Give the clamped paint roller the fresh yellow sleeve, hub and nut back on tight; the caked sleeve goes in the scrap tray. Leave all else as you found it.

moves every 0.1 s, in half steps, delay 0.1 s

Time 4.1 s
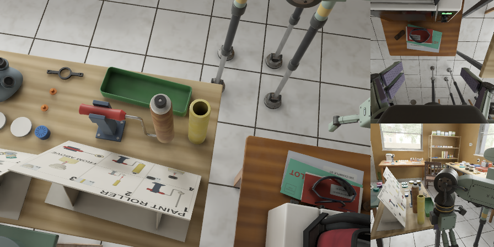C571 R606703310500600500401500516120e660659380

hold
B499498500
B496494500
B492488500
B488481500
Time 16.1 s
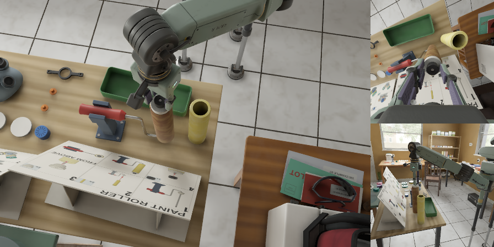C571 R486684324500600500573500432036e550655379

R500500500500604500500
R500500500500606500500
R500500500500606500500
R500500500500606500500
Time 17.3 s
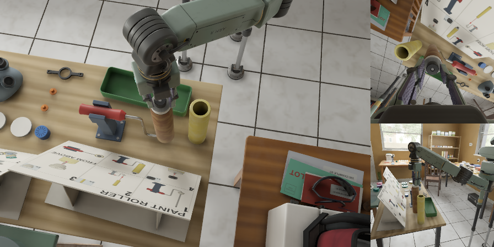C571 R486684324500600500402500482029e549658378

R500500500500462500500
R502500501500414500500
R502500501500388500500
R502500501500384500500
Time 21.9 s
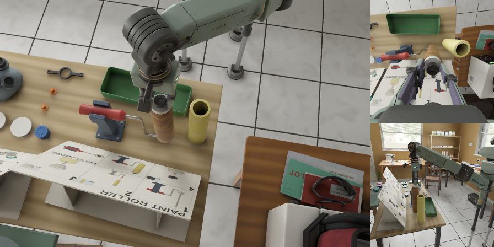C571 R486684324500600500590500456036e549656379

R500500500500604500500
R500500500500604500500
R500500500500604500500
R500500500500604500500e502498501
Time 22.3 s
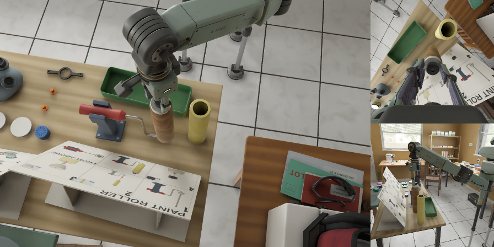C571 R486684324500600500534500406036e549658378

R498500499500604500500
R500500500500604500500
R500500500500604500500
R500500500500602500500
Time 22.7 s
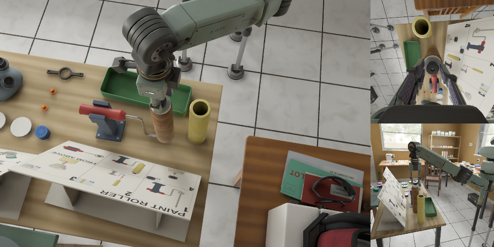C571 R486684324500600500459500409036e549658378

R500500500500600500478e501488505
R500502500500566500500
R500500500500520500500
R500500500500462500500
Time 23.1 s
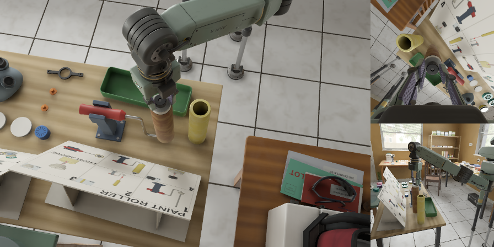C571 R486684324500600500416500446027e549657378

R502500501500412500500
R502500501500390500500
R502500501500384500500
R502500501500386500500
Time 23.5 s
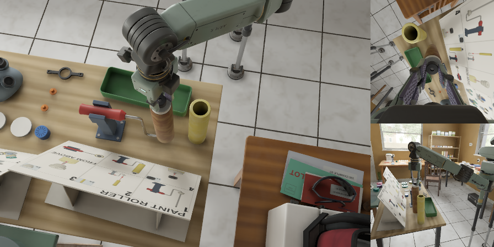C571 R486684323500600500462500407026e550655379

R502500501500384500500
R502500501500382500500
R502500504500384500500
R502500504500384500500
